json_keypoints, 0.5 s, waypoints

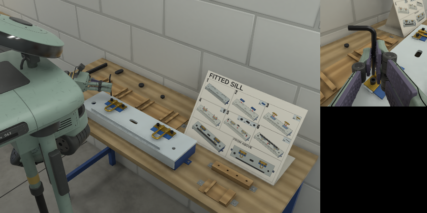R 543 227 146, 72 -66 -21, -68 -73 0, 6. Base. Camera -156 -898 976, 54 60 -59, 75 -67 1
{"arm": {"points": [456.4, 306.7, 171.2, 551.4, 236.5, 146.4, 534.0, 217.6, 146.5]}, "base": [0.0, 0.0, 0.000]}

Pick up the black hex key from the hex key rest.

{"arm": {"points": [455.3, 306.5, 150.1, 549.0, 235.1, 125.1, 535.5, 220.2, 125.1]}, "base": [-0.1, 0.1, 0.000]}
